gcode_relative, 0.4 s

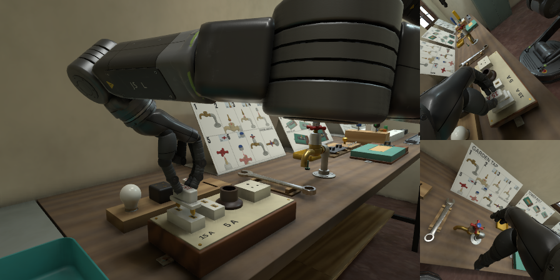R 434 49 299, 0 0 -100, 100 0 0, 96, tips 15 -12 123, 21 106 124, 4 106 125, -13 107 122, -28 104 102. L 379 553 121, -7 -7 -99, -17 98 -6, 12, tips 15 -33 124, 23 -61 125, 6 -61 125, -10 -43 56, -22 -42 51. Camera -34 746 276, 85 -50 -17, -51 -86 -1

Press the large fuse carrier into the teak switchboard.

T1 G91 G1 X0.0 Y0.1 Z0.0
T2 G91 G1 X0.2 Y0.0 Z-8.1 A0.0 B0.0 C0.0 S0.0
T2 M100 (thumb) -1.2 1.0 0.5
